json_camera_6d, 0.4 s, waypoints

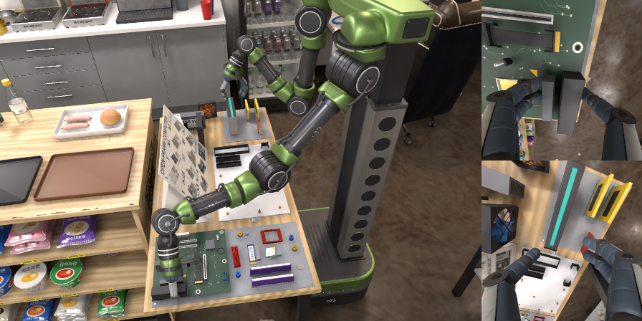R -29 -295 1675, 4 75 66, 86 -36 36, 65, tips 0 -42 145, 12 40 146, -12 40 146. L -197 387 1139, 4 75 66, 12 65 -75, 51, tips 0 34 145, 12 -34 147, -12 -34 147. Base. Camera 1068, -4 -75 -65
{"right": {"position": [-0.029, -0.295, 1.675], "rotation": [-0.505, -0.550, 0.665, 0.862, -0.358, 0.358], "gripper": 0.065, "thumb": [0.000, -0.042, 0.145], "index": [0.012, 0.040, 0.146], "middle": [-0.012, 0.040, 0.146]}, "left": {"position": [-0.197, 0.387, 1.139], "rotation": [0.992, -0.106, 0.068, 0.121, 0.649, -0.751], "gripper": 0.051, "thumb": [0.000, 0.034, 0.145], "index": [0.012, -0.034, 0.147], "middle": [-0.012, -0.034, 0.147]}, "base": [0.000, 0.000, 0.000]}

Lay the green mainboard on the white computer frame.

{"right": {"position": [-0.029, -0.295, 1.675], "rotation": [-0.505, -0.549, 0.666, 0.862, -0.358, 0.359], "gripper": 0.065, "thumb": [0.000, -0.042, 0.145], "index": [0.012, 0.041, 0.147], "middle": [-0.012, 0.041, 0.147]}, "left": {"position": [-0.198, 0.384, 1.136], "rotation": [0.992, -0.106, 0.068, 0.121, 0.649, -0.751], "gripper": 0.033, "thumb": [0.000, -0.004, 0.129], "index": [0.012, -0.003, 0.136], "middle": [-0.012, -0.003, 0.136]}, "base": [0.000, 0.000, 0.000]}
